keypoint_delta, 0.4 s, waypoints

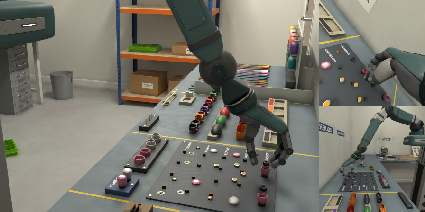R 234 379 762, 0 100 0, 100 0 -7, 26, tips 15 26 125, 22 67 125, 4 67 125. Camera 1227, 0 32 95, 100 -1 0

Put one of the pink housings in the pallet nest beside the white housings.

R506516506505500500496500502t500500500i500500500m500500500
